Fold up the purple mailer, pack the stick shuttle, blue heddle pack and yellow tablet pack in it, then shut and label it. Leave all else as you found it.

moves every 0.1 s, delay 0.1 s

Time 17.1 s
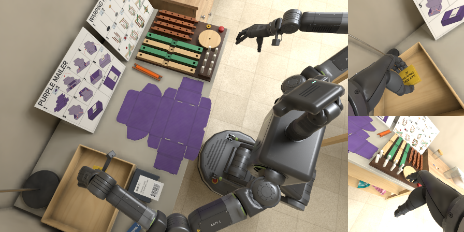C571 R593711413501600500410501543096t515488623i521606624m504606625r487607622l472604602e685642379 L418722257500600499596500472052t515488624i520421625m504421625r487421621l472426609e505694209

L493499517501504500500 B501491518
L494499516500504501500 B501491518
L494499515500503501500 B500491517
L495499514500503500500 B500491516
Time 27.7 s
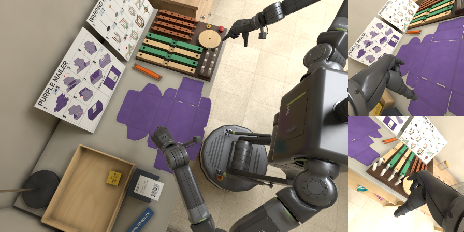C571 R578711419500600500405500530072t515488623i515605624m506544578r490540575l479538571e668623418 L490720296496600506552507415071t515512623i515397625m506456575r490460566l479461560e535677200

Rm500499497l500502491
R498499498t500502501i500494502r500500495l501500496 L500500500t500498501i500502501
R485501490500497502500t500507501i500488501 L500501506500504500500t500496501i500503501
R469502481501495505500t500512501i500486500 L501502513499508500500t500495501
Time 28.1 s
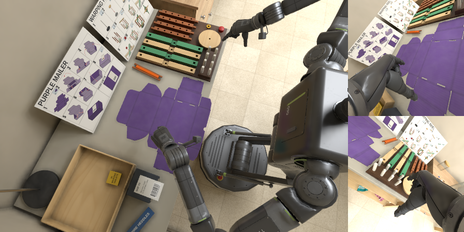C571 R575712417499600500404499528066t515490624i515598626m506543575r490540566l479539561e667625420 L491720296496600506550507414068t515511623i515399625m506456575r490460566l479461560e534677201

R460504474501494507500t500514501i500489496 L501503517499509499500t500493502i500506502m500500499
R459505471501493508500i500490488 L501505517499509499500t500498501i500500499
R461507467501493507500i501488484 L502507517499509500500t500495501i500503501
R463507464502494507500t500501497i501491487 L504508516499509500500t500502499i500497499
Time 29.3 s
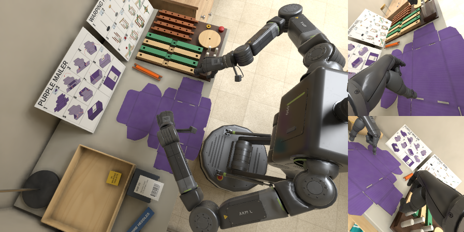C571 R534722370468595500405468500026t516518610i516574607m506544574r490541566l478539559e630684425 L495735318500600501511501401062t515507624i515404627m506456574r490460566l479461560e527684223

R495521462499495505500 L505512510
R497522460499495505500 L502503503500502500500
R500521458500494505500
R503520456500494505500e492531477
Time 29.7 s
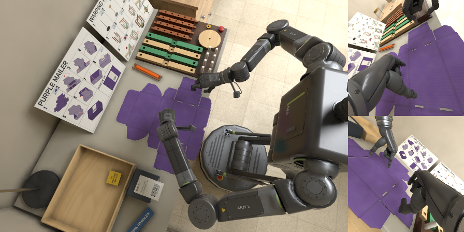C571 R532732353462592496408462492027t516517607i516577607m506543574r490541566l478539559e625699417 L496739321500600500506500400062t515507624i515404627m506456574r490460566l479461560e527686226

R506519454500495505500e494530475 L501499499
R508518453500495505500
R511516453499494505500
R513514453499494505500
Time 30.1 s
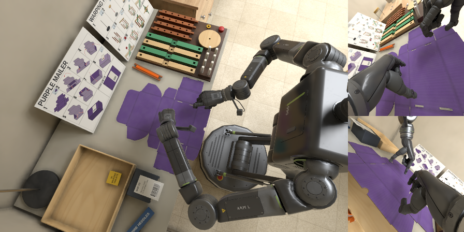C571 R535740333456589492412455485028t516517607i516577607m506543574r490541566l478539559e624712405 L496739321500600500506500400062t515507624i515404627m506456574r490460566l479461560e527686226

R516511454499495504500
R517509456499495504500e504520473
R511505472500497503500
R504501489
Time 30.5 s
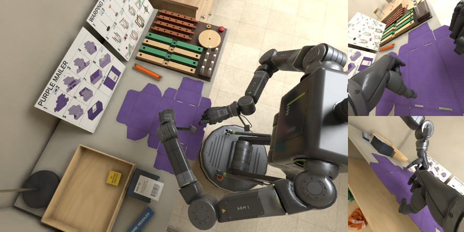C571 R540744316452587489416450480028t516517607i516577607m506543574r490541566l478539559e626721394 L496739321500600500506500400062t515507624i515404627m506456574r490460566l479461560e527686226

hold
hold
hold
hold
hold
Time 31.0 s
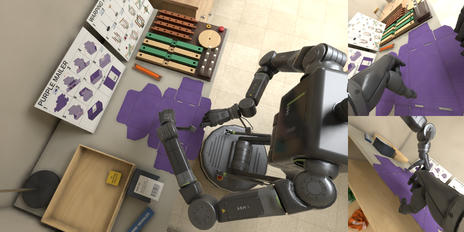C571 R541744316452587489416450480028t516517607i516577607m506543574r490541566l478539559e626721394 L496739321500600500506500400062t515507624i515404627m506456574r490460566l479461560e527686226

L501500499
R501499501
L500499499
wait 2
R499506500 L499511503
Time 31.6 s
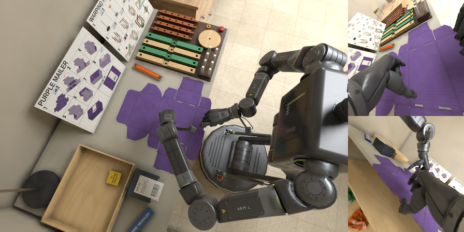C571 R541744316452587489416450480028t516517607i516577607m506543574r490541566l478539559e626721394 L496739320500600500506500400062t515507624i515404627m506456574r490460566l479461560e527686226

R498513501 L498522506
R498517501 L500524505
R499517501 L500519502
R499517501 L500517500
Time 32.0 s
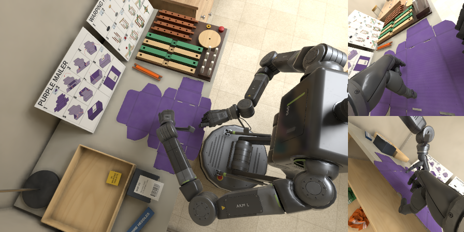C571 R540750316452587489416450480028t516517607i516577607m506543574r490541566l478539559e628722393 L496747322500600500506500400062t515507624i515404627m506456574r490460566l479461560e528690229

R498515501 L500515500
R499509501 L501513499i500494498
Lt500497501
Li499491497
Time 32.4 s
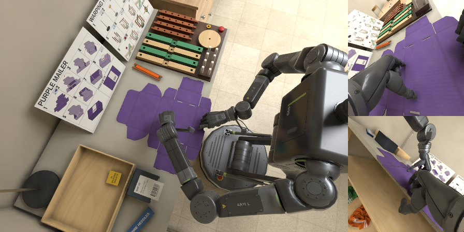C571 R540755317451587489416450480028t516517607i516577607m506543574r490541566l478539559e629722392 L496749323499600502506502400063t515509624i515406627m506456574r490460566l479461560e529691230

R498500501 Li500490497
Lt501496501i500489496
Lt500494502i500495499
R498500501 Lt500489502i500504501m500500498r500500498l500499498
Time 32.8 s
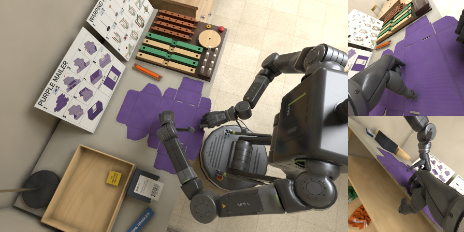C571 R540755317451587489416450480028t516517607i516577607m506543574r490541566l478539559e629722392 L496749323499600501506501400066t515509624i515401626m506456574r490460566l479461560e529691230

R497500501 Lt500485503i500509502m500500497r500500497l501500497
Lt501481503i501514503m501500497r500500497l501500497
Lt501479503i501518503m501500497r500500497l501500497
Lt500478503m500500497r500500497
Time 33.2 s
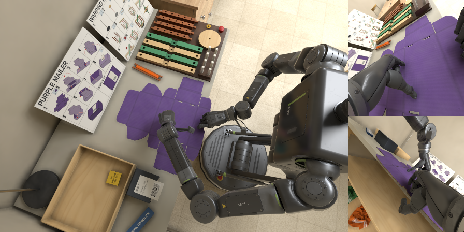C571 R539755317451587489416450480028t516517607i516577607m506543574r490541566l478539559e629722392 L496749323499600501506501400063t515507624i515403626m506456571r490460563l479461557e529691230

Li501516502m500500497r500500497l500500498
R495501501e495499502 L501513497t500480502i501514502m500500497r500500497l500500498
R489501502e491498502 Lt500482502i501512502m500500497l500500498
R484502503e489499500 Lt500484502i501510502m500500497r500499497l500499498
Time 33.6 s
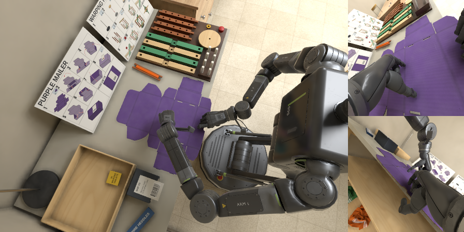C571 R538755317451587489416450480028t516517607i516577607m506543574r490541566l478539559e627722393 L496749323499600501506501400059t515505625i514405627m506456567r490460559l479461554e528691230

R482502504e489499500 Lt500486502i501508502m500500497
R485498503 Lt500487502i501507501l500499499
R492488502 Lt500488502i501506501m500499498r500499499l500499499
R496481501500500499500
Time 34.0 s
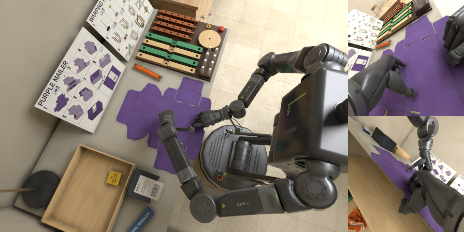C571 R532755318451587489416450480028t516517607i516577607m506543574r490541566l478539559e623721393 L495749323499600501506501400059t515505625i514405627m506456563r490459557l478459552e528691230

R494477502501500496500 Lt500490501i501505501r499499499l500499499
R489476503501500493500 Lt500492501i501503501r499499499
R484476505502500491500 Lt500494501i501501500
R479478507503500489500 Lt500495501i501500500m500500501r500499501l501500501
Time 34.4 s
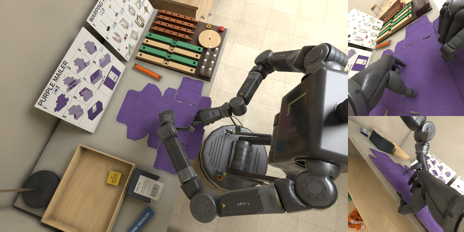C571 R530746319458590490412456480029t517516607i516577607m506543574r490541566l478539559e614718395 L495749323499600500506500400060t515505625i514406627m506455563r490458556l478458551e528691230

R475482509503500488500t498503498e460482506 Lt500494501m500501502
R473487511503500489500e463481506 Lt500493501i501501500r500500501
R473493513503500491500t497503498 Lm500500501
R474497514502500493500t496503498
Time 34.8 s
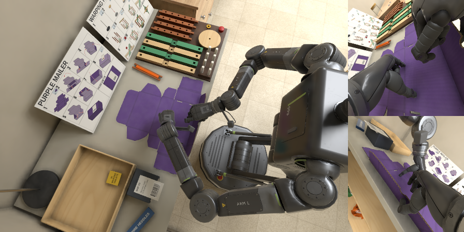C571 R522740323472596493407471478029t518516607i516577607m506543574r490541566l478539559e600711397 L495749323499600500506500400059t515505625i514406627m506456564r490458557l479458552e528691230

R475500515501500494500 L502513496500501499500t500494501i502500500
R476505516501500496500 Lt500495501i502499500
R479509515t496502499 Lt500496501m500500501r500500501l500501501
R485509512t497501499 Li502498500
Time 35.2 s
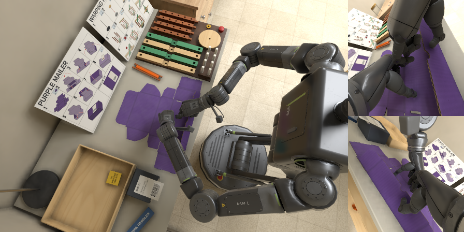C571 R513741328479598495405479478026t516519606i516577607m506543574r490541566l478539559e595708398 L495749323499600500506500400059t515505625i513406627m506455564r490458557l479458552e528691230

R491505509 Lt499497501m500501502r500500502l500501502
Rt498500499 Lt499496501i501500500
R494503507t497499500 Lt499495501i501502501m500500501
Lt499492501i501505501m500499499r500500499l500500499
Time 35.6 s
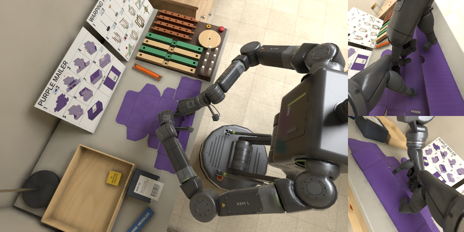C571 R511742329478597495405478477026t516519606i517576607m506543574r490541566l478539559e595708398 L495749323501600500507500400059t516504625i514404626m506456566r490458559l478460554e528691231

R493503508500501498500 Lm500499498r500499497l500499498
R491504509500500498500t497499500 Lt499491501i501506501m500500497
R497501510500497499500i498502500 Lm500500498l500499498
R511492510500492499500 Lr500500499
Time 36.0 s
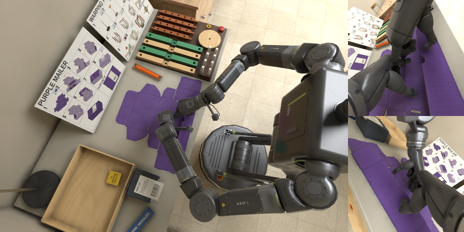C571 R511742329479598494406478475026t516518606i517575607m506543574r490541566l478539559e595706399 L495749323501600500507500400058t516504625i514406627m506455564r490457557l478459552e528691231

R524486509500490499500 Lt499492502i501503501
R530488507500490499500t499499500e516484525 Lt500492501m500500499
R531493507500492499500i500499500
R530495508499493499500t501499500 Lt500488501i502507501
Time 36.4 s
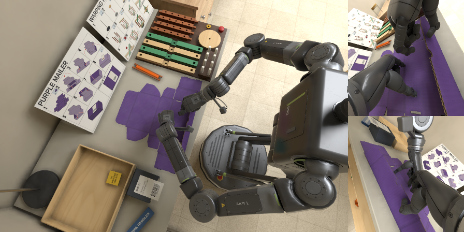C571 R521738333480598492410478462028t514517606i516577607m506543574r490541566l478539559e602700409 L495749323500600501506501400059t515504625i513406627m506455563r490457556l478458551e528691230

R527490512499492499500t501500500 L503504496t500487502i502508502e500498496
R521480522500491499500t502500500 L503484496t500489502i502506501e496490493
R518478531500491499500 L504469497501497499500t501482501i502516502m500500501l501500501e496487488
R522491537500491500500 L507467496504490498500t501473498i502526499m500500502r500500501
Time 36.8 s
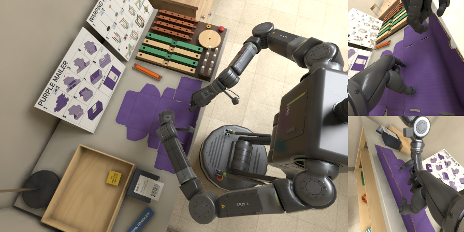C571 R531732340482598490415479451028t515517607i516576607m506543574r490541566l478539559e611690420 L496744322500600500506500400045t515494627i515412628m506455563r490457556l478458551e527687227

R521502532500493500500 L512476493505485497500t501468495i502532496m500500501r499500500
R512502517500496500500 L515480492506482496500t499518498i499481497m500501511r500503509l501503508
R503500504 L514482493506482496500t499525499i498474498
L515485492505482496500t500521495i499482490
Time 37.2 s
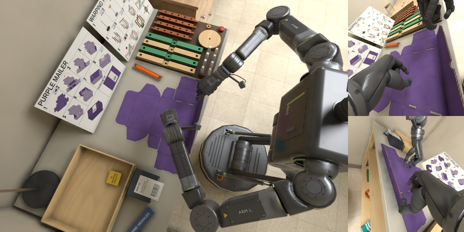C571 R538731351482598488420478444028t516517607i516576608m506543574r490541566l478539559e620682426 L501734320504600508529507405027t515481626i516422628m507457570r490460562l479461556e530687218

L518488492505483496500t501498486i500503487l500500502
L521491493506482496500t501491483i501509483
L523495494506482496500t500492487i501509490
L516498496504488498500t500490493i501510494
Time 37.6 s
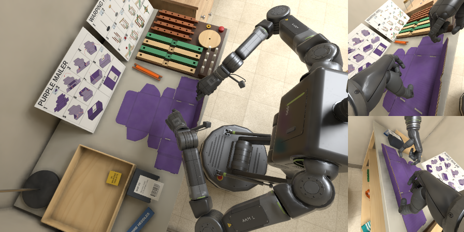C571 R538731351483598488420479444028t516517607i516576608m506543574r490541566l478539559e620682425 L509730317506598517553512416031t516485610i516422610m506456574r490460566l479461560e535690211

L507500498501495499500t500492498i501506499m500500498r500499499l500500499
Lt500498499i500502499m499500500r500500501l500499500
Lt500499500i500501500r500500501l501500500
L500499500500500500500m500500501l500500501
